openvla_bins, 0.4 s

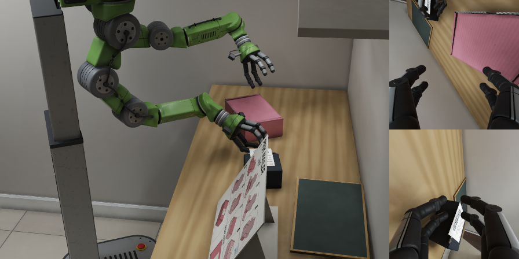R 232 52 1956, 80 56 -22, 33 -71 -62, 25, tips 18 -21 146, 18 20 146, -18 21 146, -18 -20 146. L 266 -205 2173, 44 88 -18, -27 32 91, 110, tips 18 63 147, 18 -63 147, -18 -62 146, -18 62 146. Base. Camera 1931, -3 -88 -48

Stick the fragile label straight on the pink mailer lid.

128 134 117 128 128 128 52 128 128 128 128 128 128 128 128 128 128 128 128 128 128 128 128 128 128 221 128 128 128 128 128 128 128 128 128 128 128 128 128 128 128
